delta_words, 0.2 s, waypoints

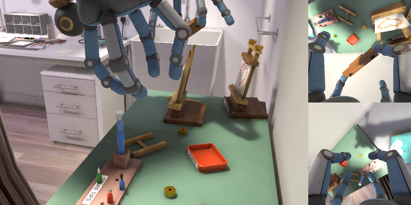R -12 164 492, 35 94 -3, -91 34 22, 75, tips 0 -47 179, 48 0 178, 0 47 178, -48 0 179. L 104 144 874, 22 90 -37, -22 42 88, 116, tips 0 68 179, 116 0 177, 0 -68 179, -115 0 177. Camera 1283, 0 39 92, 100 -1 0

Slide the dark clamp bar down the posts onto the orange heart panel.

R right 0 open 1t500500500i500500500m500501500r500500500 L right 5 down 3 away 24 tipaway 6 cw 6 tipright 4 close 15t500482497i500500500m500526495r500500500
